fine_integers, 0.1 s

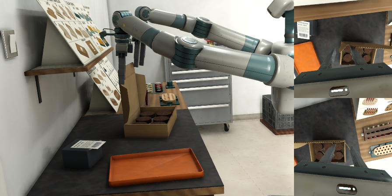R 782 -119 303, 17 1 -99, -15 -99 -3, 60. L 782 186 278, 13 -8 -99, 23 -97 11, 60. Base. Camera 333 1547 519, 24 -94 -23, -97 -23 -8
78192,-11859,30250,-31002,2442,-2669,5987,78184,18617,27806,30132,3632,1887,5957,0,0,0

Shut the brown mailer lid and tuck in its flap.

79071,-8652,33703,-31086,294,-3867,1987,79204,21168,26898,28941,2714,1825,1956,-2,5,1
